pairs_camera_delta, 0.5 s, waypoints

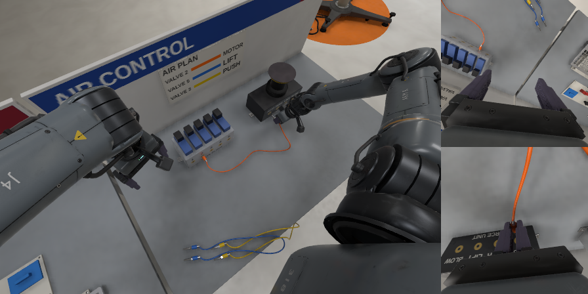R 284 -134 1002, -20 16 97, -81 52 -26, 13. L -186 56 529, 0 44 90, -59 72 -35, 94. Base. Camera 896, 0 -44 -90

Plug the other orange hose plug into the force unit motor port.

R: position x=-9 y=-11 z=+5 grip=-12 | L: position x=+0 y=+0 z=+0 rotation rx=-0.1 ry=+0.0 rz=+0.0 | base forward=+0 left=+0 turn_left=+0.0
